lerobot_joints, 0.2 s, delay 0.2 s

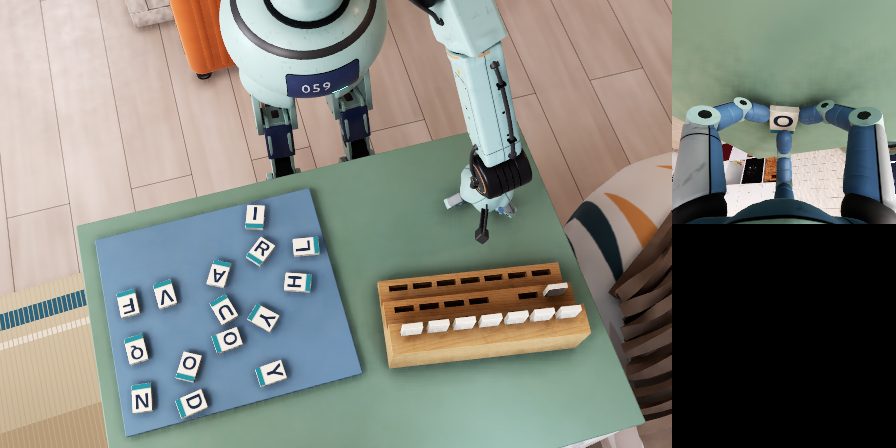R joints -21 46 101 17 42 151, 396 218 7, -28 13 -95, -78 -61 15, 29, tips 0 -25 133, 20 14 133, -15 9 130. Torso joints 316. Base. Camera 939 -200 1291, -39 10 -91, 26 97 0
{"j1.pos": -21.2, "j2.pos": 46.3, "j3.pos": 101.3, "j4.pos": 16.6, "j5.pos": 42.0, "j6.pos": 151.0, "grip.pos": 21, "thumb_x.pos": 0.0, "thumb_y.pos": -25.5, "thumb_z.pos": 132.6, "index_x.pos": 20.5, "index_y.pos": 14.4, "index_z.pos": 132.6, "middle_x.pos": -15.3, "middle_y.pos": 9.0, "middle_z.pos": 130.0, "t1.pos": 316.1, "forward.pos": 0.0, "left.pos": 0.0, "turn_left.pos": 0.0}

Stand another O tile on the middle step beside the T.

{"j1.pos": -21.3, "j2.pos": 43.6, "j3.pos": 102.3, "j4.pos": 16.3, "j5.pos": 43.3, "j6.pos": 151.7, "grip.pos": 10, "thumb_x.pos": 0.0, "thumb_y.pos": -20.7, "thumb_z.pos": 130.5, "index_x.pos": 16.0, "index_y.pos": 8.0, "index_z.pos": 129.8, "middle_x.pos": -15.5, "middle_y.pos": 9.5, "middle_z.pos": 130.0, "t1.pos": 316.1, "forward.pos": -0.1, "left.pos": 0.1, "turn_left.pos": 0.0}
